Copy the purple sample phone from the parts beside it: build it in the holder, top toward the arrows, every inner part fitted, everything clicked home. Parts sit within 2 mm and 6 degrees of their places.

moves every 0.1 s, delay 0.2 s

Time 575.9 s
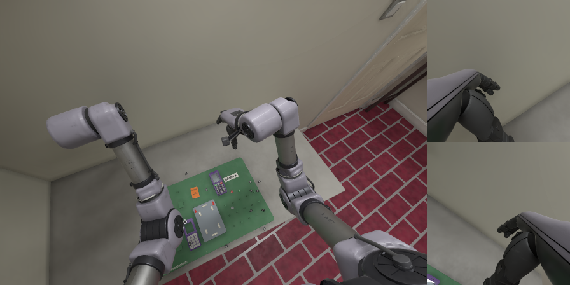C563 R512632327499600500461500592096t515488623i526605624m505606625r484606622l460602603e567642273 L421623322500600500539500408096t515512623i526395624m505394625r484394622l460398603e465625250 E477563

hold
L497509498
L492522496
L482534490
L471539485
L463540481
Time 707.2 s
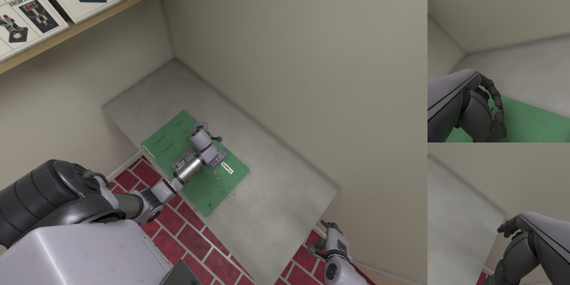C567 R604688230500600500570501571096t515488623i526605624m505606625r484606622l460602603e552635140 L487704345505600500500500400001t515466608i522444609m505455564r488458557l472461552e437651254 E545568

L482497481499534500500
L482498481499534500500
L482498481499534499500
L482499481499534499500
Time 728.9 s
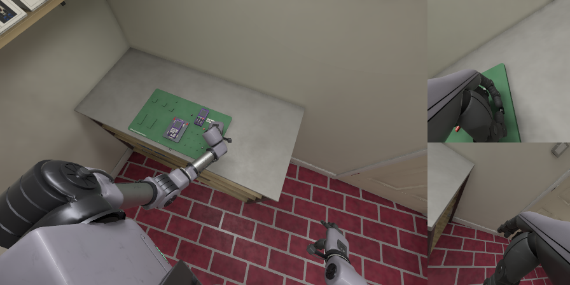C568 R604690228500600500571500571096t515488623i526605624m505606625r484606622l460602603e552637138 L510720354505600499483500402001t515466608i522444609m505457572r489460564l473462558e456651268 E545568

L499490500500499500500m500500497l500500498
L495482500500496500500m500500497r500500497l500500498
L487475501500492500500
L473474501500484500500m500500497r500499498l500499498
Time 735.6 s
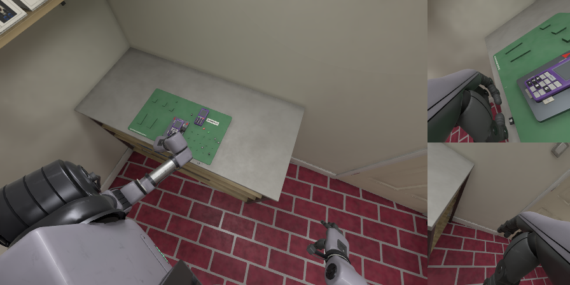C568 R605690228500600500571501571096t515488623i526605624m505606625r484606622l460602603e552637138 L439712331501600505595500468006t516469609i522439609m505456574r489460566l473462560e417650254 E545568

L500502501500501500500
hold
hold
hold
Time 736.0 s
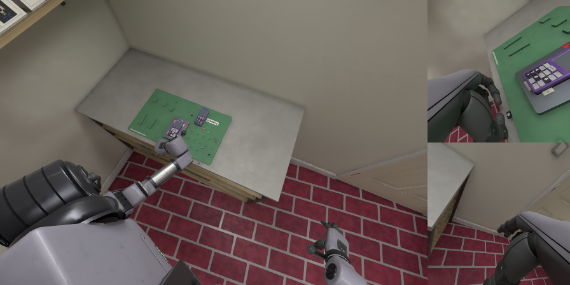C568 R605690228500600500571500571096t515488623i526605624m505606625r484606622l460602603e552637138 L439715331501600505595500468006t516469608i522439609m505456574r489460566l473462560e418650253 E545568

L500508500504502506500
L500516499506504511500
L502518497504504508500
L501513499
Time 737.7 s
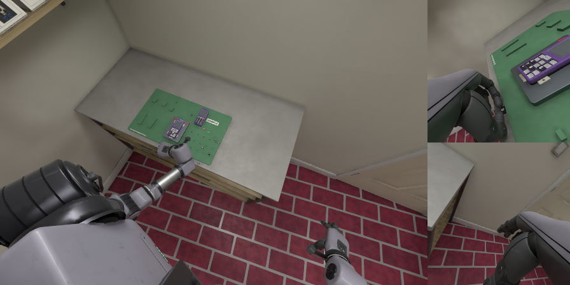C568 R605690228500600500571500571096t515488623i526605624m505606625r484606622l460602603e552637138 L439722330492599511592512464000t515466609i522444610m505456574r489460566l473462560e424651251 E545568

L500496500m500500497r500500497
L500490501m500500497r500500497l500500498
L501479502m500500497l500500498
L502470506499499499500m500500497r500500497l500500498
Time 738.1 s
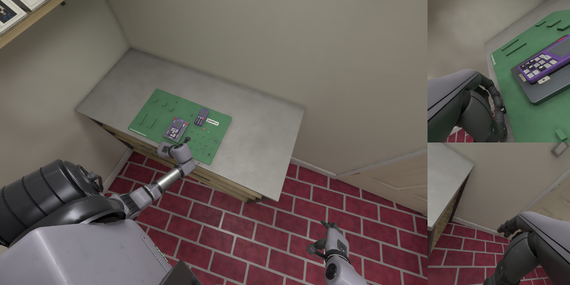C568 R605690228500600500571500571096t515488623i526605624m505606625r484606622l460602603e552637138 L439721330492599511592512464000t516466609i522444610m505456571r489460563l473462557e423651251 E545568

L505463518498497497500m500500497r500499497l500500498
L508464530497496496500
L510479539497495495500m500500497l500499498
L511497540497494494500m500499498r500499499
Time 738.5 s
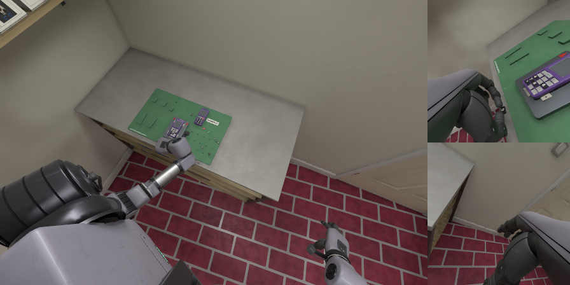C568 R604690228500600500571500571096t515488623i526605624m505606625r484606622l460602603e552637138 L440708335494599509594509466000t516466609i522444610m505456567r488459559l473462554e421651257 E545568

L508513530498495495500
L505520517
L502519506499499499500i500505497l500499499
L501513501
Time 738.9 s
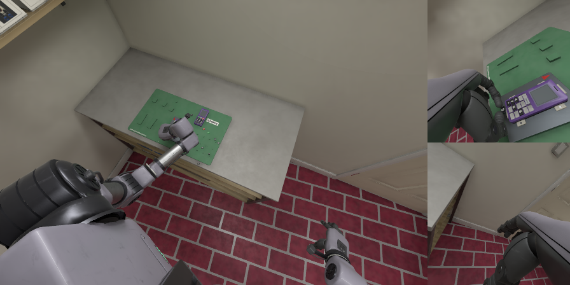C568 R605690228500600500571500571096t515488623i526605624m505606625r484606622l460602603e552637138 L444708350501600506596501473001t516466609i522444610m505455564r488458558l473462553e426650271 E545568

L500506501
hold
hold
hold
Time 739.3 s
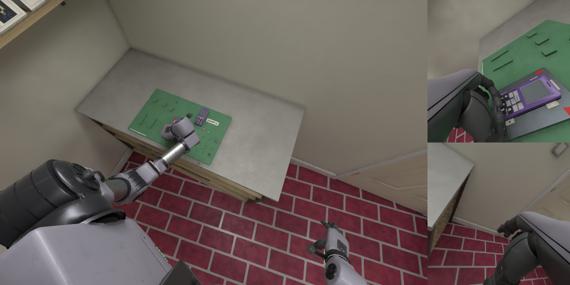C568 R604690228500600500571500571096t515488623i526605624m505606625r484606622l460602603e552637138 L445713350501600505596500473001t516466609i522444610m505455564r488458558l472461552e428650272 E545568

L500502499
L500503499
L500504499500501500500
L500504500
L499503500
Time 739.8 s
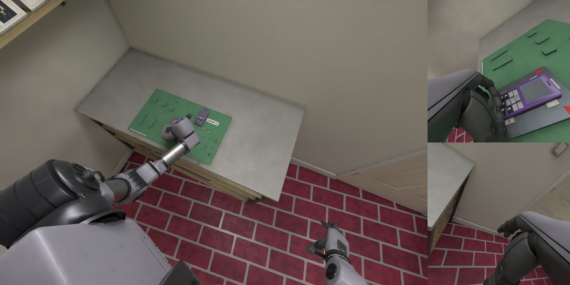C568 R605690228500600500571500571096t515488623i526605624m505606625r484606622l460602603e552637138 L445714350502600505596500473001t516466609i522444610m505455564r488458558l472461552e428651271 E545568

hold
hold
hold
Lt501497499i500504498
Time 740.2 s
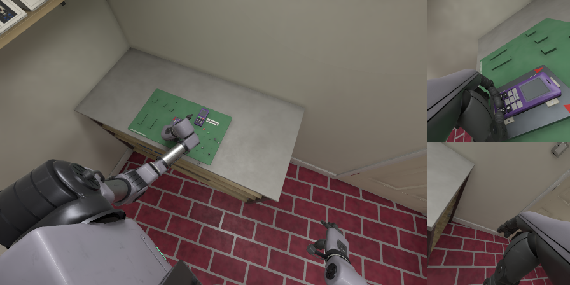C568 R605690228500600500571500571096t515488623i526605624m505606625r484606622l460602603e552637138 L445715350502600505596500472001t515466609i522444610m505455564r488458558l472461552e428651271 E545568

Lt500499499i500501499
Lt500501500i500499500
hold
Lt500501500i500498500
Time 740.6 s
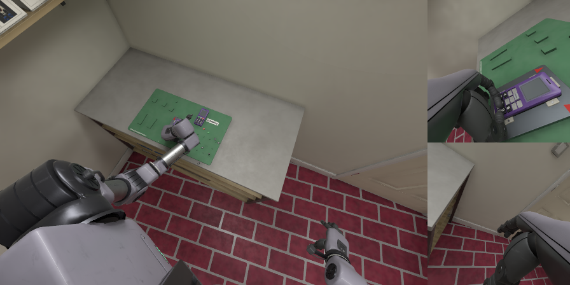C568 R604690228500600500571500571096t515488623i526605624m505606625r484606622l460602603e552637138 L445715350502600505596500472001t515466609i522444610m505455564r488458558l472461552e428651271 E545568

Lt500503500i500495500m500501503r500501503l500501503
Lt500503500i500495500m500501506r500501505l500501505
Lt500502500m500501507r500501506l500502505
Lm500500506r500501505l500501504
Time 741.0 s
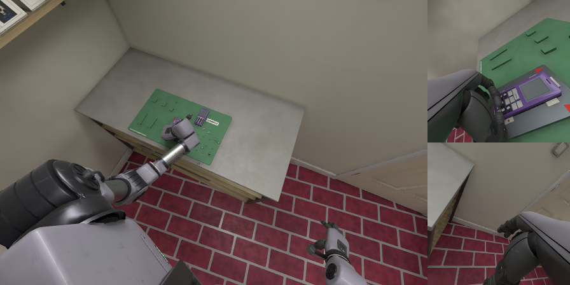C568 R605690228500600500571500571096t515488623i526605624m505606625r484606622l460602603e552637138 L445715350502600505596500472004t515468609i522441610m505456566r488459559l473461553e428651271 E545568

Lm500500504l500501503
Lr500500502l500500502
L500497500
L499494501m500500501r500500501
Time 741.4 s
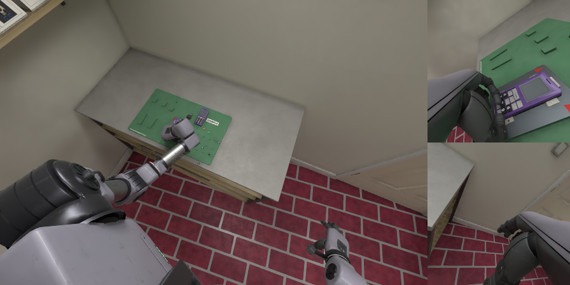C568 R605690228500600500571500571096t515488623i526605624m505606625r484606622l460602603e552637138 L445715350502600505596500472007t515469609i522439610m505457573r489460565l473463558e428651271 E545568

L494495505501500503500
L490498509502499506500
L492502507502499505500
L498505503
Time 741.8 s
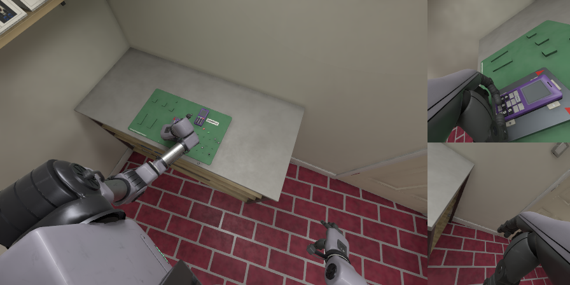C568 R604690228500600500571500571096t515488623i526605624m505606625r484606622l460602603e552637138 L443713351499600506596503473007t515469609i522438610m505457574r489460566l473463559e428650273 E545568

L500508500
L500508500
L500506499
hold
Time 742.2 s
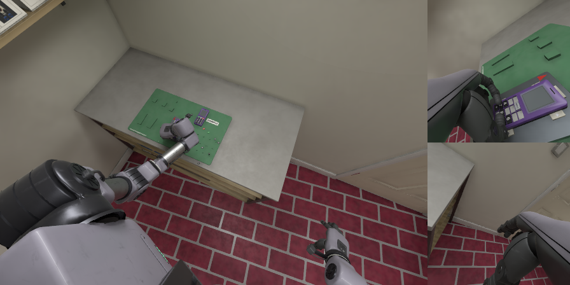C568 R605690228500600500571500571096t515488623i526605624m505606625r484606622l460602603e552637138 L442715353496600507596506473006t515468607i522438610m505457574r489460566l473463559e429650273 E545568

hold
Lt501501502
Lt501503502i500498499
L499500499t501504503
L500495500499501500500i500498500
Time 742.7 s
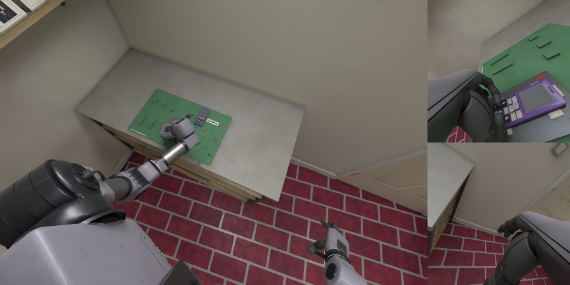C568 R604690228500600500571500571096t515488623i526605624m505606625r484606622l460602603e552637138 L442715353496600507596506473006t515468607i522438610m505457574r489460566l473463559e429650273 E545568

L504486505499506500500
L508479511500513500500
L513479519500521500500t500499499
L517485524499527499500
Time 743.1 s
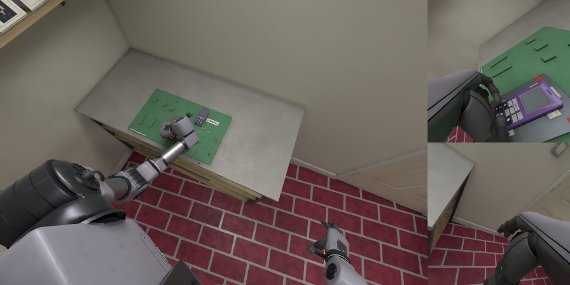C568 R605690228500600500571500571096t515488623i526605624m505606625r484606622l460602603e552637138 L443710355497600507593505464011t516472610i522436610m505457574r489460566l473463559e427650273 E545568

L521490528499531499500
L521493530500533499500
L522497530499534498500
L522499531499534498500
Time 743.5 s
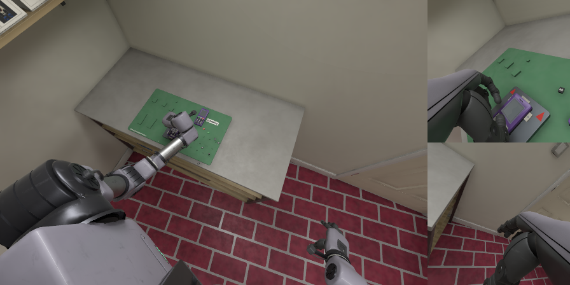C568 R605690228500600500571500571096t515488623i526605624m505606625r484606622l460602603e552637138 L452705366500600506570504428009t516471609i522436610m505457574r489460566l473463559e425649276 E545568

L522502531499534498500
L522504530499534499500
L520507527499531499500
L516509524500526499500
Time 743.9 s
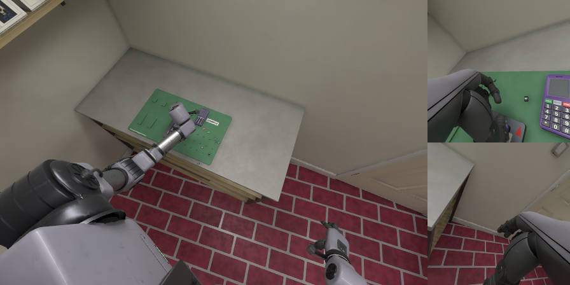C568 R604690228500600500571500571096t515488623i526605624m505606625r484606622l460602603e552637138 L461706379504600502527501404009t516471609i522436610m505457574r489460566l473463559e425647284 E545568

L512514518500520499500
L509517512500513499500
L505514505500506499500
L501508502
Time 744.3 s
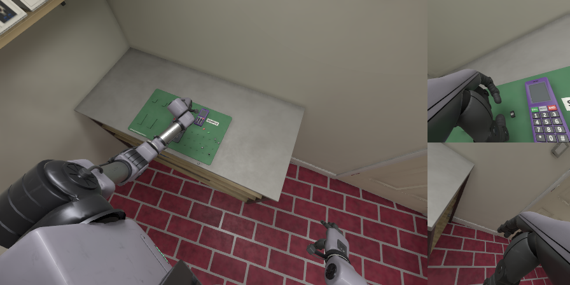C568 R604690228500600500571500571096t515488623i526605624m505606625r484606622l460602603e552637138 L467711387505600500497500400009t516471609i522436610m505457574r489460566l473463559e429645290 E545568

hold
L500501500500500500500
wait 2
L500509499t500499500i500502500
L500517499500501500500t500499499i500502499
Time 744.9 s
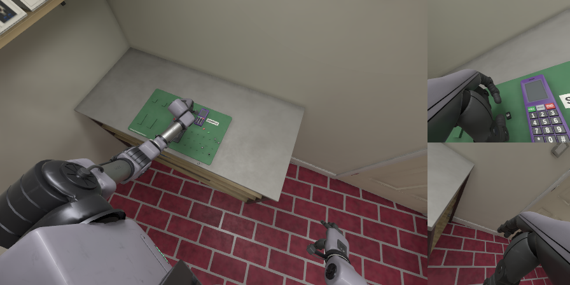C568 R605690228500600500571500571096t515488623i526605624m505606625r484606622l460602603e552637138 L467713387505600500495500400009t516471609i522436610m505457574r489460566l473463559e431644291 E545568

L501518499t500496498i500504498m500500498r500500498l500500499
L501512500t500500499i500501500m500499500r500500501l500500501
L500507500t500498499i500502499m500500499r500500499l500499500
Lt499501501i500499501m500500501r500500501l500500501
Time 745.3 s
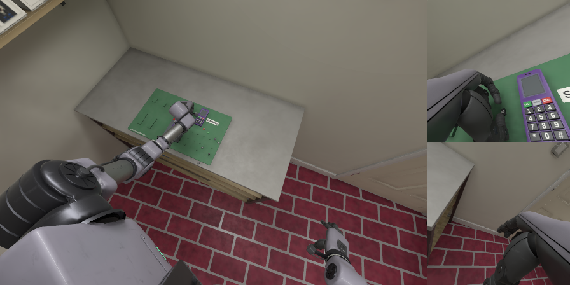C568 R605690228500600500571500571096t515488623i526605624m505606625r484606622l460602603e552637138 L467719387505600500494500400006t516469608i522439608m505457573r489460565l473462559e434645292 E545568

Lt500499500i500501500
Lt500500501i500499501
Lt500499501i500501501
Lt500496501i500504501
Lt500495500
Li500505500
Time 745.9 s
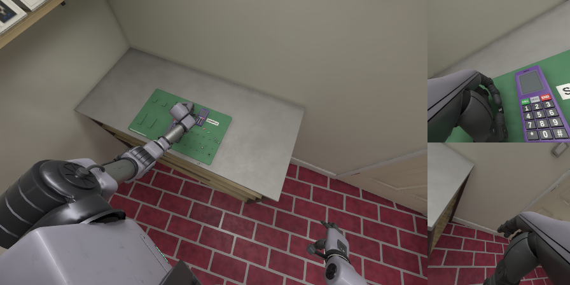C568 R604690228500600500571500571096t515488623i526605624m505606625r484606622l460602603e552637138 L467720387505600500494500400004t516467609i522440610m505456574r489460566l473462560e434645292 E545568

Lt500497500i500505500
Lt500500499i500502499
Lt501497498i500504497m500500498r500500498l500500498
Lt501496497m500500497r500500497
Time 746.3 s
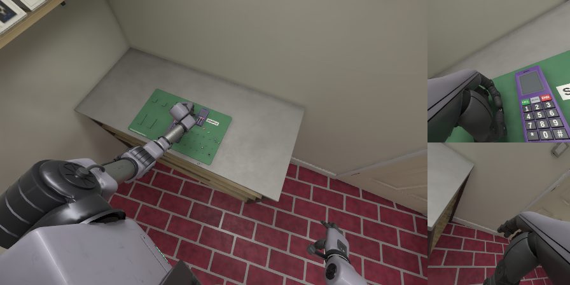C568 R605690228500600500571500571096t515488623i526605624m505606625r484606622l460602603e552637138 L467720387505600500494500400000t515465609i522444611m505456574r489460566l473462560e434645292 E545568

L500499500t501495498i500505498m500500497l500500497
L500495500m500500497r500500497
L499490500500499500500m500500497r500500497l500500498
L497480497500496500500i500505497m500500497l500500498
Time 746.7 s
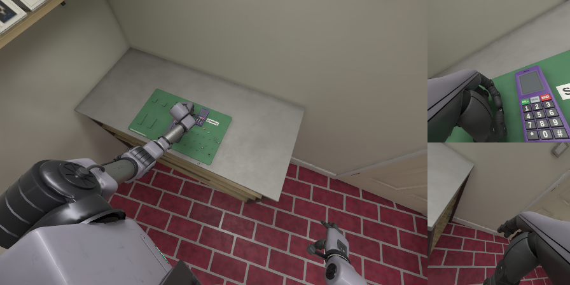C568 R605690228500600500571500571096t515488623i526605624m505606625r484606622l460602603e552637138 L467720387505600500494500400000t515465609i522444610m505456571r489460563l473462557e434645291 E545568

L495472492500490500500m500500497r500500497l500500498
L491472485500481500500
L487476478499473500500m500500497r500499498l500499498
L484483473499468500500
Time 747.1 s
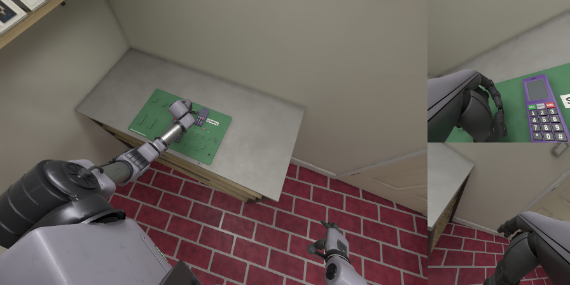C568 R604690228500600500571500571096t515488623i526605624m505606625r484606622l460602603e552637138 L465709384505600501509501400000t515465609i522444610m505456567r489460559l473462555e428646287 E545568

L483489471500466500500
L482494471500465500500m500499499r500499499l500499499
L483498472499465500500
L483501472499465501500
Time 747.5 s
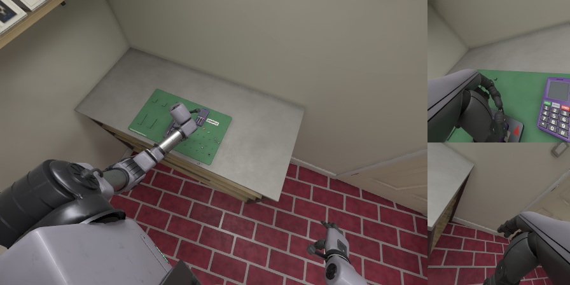C568 R605690228500600500571500571096t515488623i526605624m505606625r484606622l460602603e552637138 L458704372505600504554500416000t515466609i522444610m505456565r488459558l473461553e426648280 E545568

L484504472499466501500
L485508474499469501500
L486511478499473501500
L490515484500479501500
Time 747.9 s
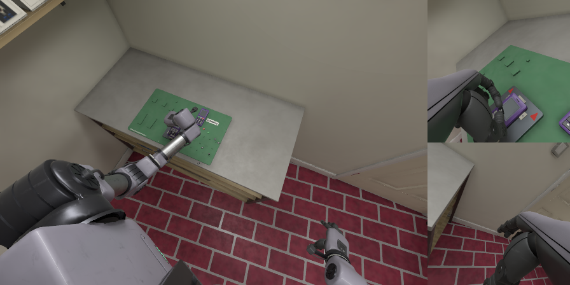C568 R604690228500600500571500571096t515488623i526605624m505606625r484606622l460602603e552637138 L451705361503600505587500452001t515466609i522444610m505455564r488458557l472461552e428650276 E545568

L493517489500486500500
L497516494499492500500
L499512497
L501506500
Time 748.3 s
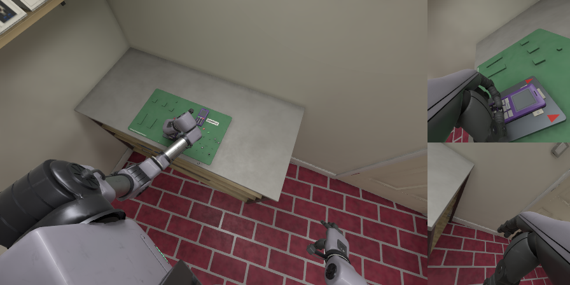C568 R604690228500600500571500571096t515488623i526605624m505606625r484606622l460602603e552637138 L447711356502600505596500473001t515466609i522444610m505455564r488458557l472461552e431650276 E545568

L500502500
hold
hold
L500502500
L500504501500499500500
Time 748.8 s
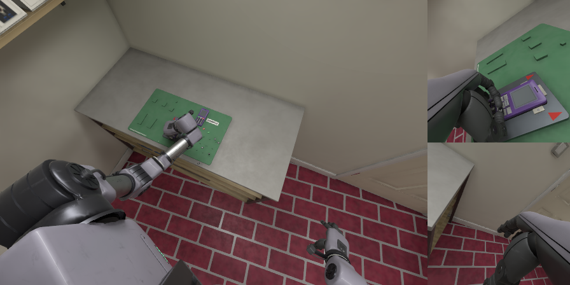C568 R604690228500600500571500571096t515488623i526605624m505606625r484606622l460602603e552637138 L447713356501600505596500473001t515466609i522444610m505455564r488458557l472461552e432650276 E545568

L500505501
L500504500
hold
L500501500
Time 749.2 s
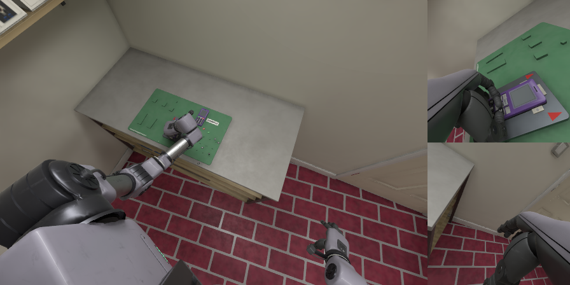C568 R605690228500600500571500571096t515488623i526605624m505606625r484606622l460602603e552637138 L447714356501600505597500474001t515466609i522444610m505455564r488458557l472461552e432650276 E545568

hold
hold
Lt501496498i500504498
Lt500499499i500501499
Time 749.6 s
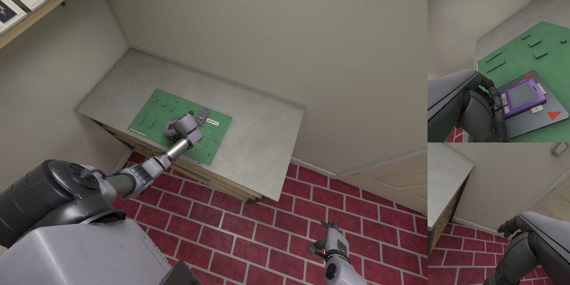C568 R604690228500600500571500571096t515488623i526605624m505606625r484606622l460602603e552637138 L447715356501600505597500474001t515466609i522444610m505455564r488458557l472461552e433650276 E545568

Lt500501500i500499500
hold
Lt500502500i500498500
Lt500504500i500495500m500501504r500501503l500501503
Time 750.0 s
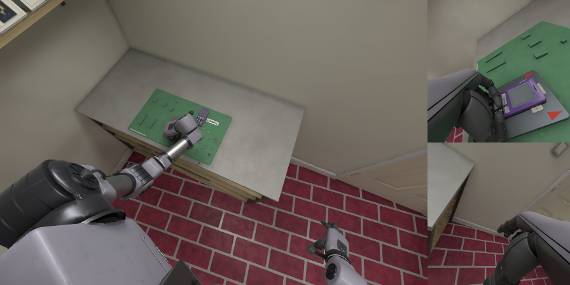C568 R605690228500600500571500571096t515488623i526605624m505606625r484606622l460602603e552637138 L447715356501600505597500474002t515466609i522444610m505455564r488458557l472461552e433650276 E545568

Lt500503500m500500506r500501505l500501504
Lt500501500m500500506r500502506l500501505
Lm500500505r500501505l500501504
Lm500501504r500500504
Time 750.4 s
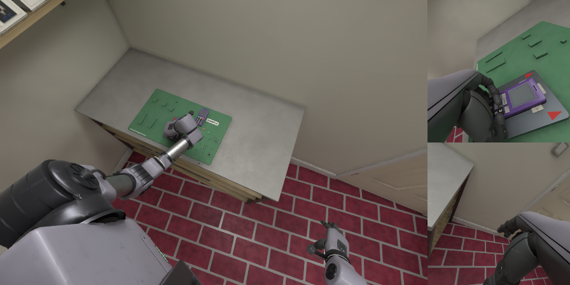C568 R605690228500600500571500571096t515488623i526605624m505606625r484606622l460602603e552637138 L447715356501600505597500474007t515469609i522439610m505456570r489460562l473462556e433650276 E545568

L500499500r500500502l500500502
L500496500r500500501l500500501
L499494500m500500501
L493495503501500503500
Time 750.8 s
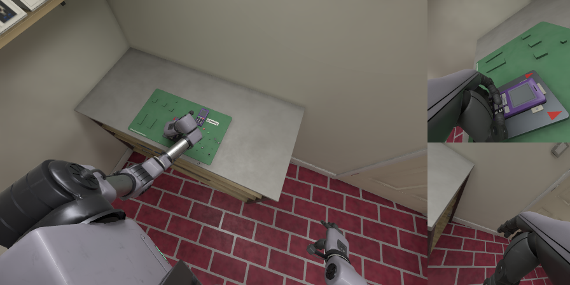C568 R605690228500600500571500571096t515488623i526605624m505606625r484606622l460602603e552637138 L447714356501600505597500474006t515469609i522439610m505457574r489460566l473462559e432650276 E545568

L488499505502500506500
L490502504501500505500
L496505502
L500507501
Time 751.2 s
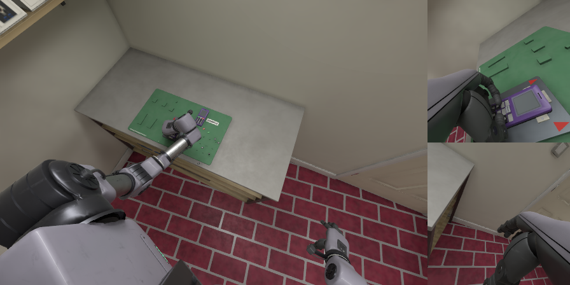C568 R604690228500600500571500571096t515488623i526605624m505606625r484606622l460602603e552637138 L444714357496600506596506474006t515469609i522439610m505457574r489460566l473462559e432650277 E545568

L501508500
L500506499
L499505498
Lt501502502
